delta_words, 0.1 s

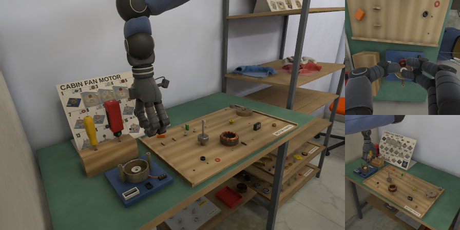R -89 302 589, 1 100 0, 59 -1 -81, 6, tips 0 -17 159, 15 16 160, -15 7 159. Base. Camera 445, -3 39 92, 100 7 0

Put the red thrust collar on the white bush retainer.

R left 37 down 14 near 35 tipaway 0 close 6t500502498i500496498m500500500 B500500500
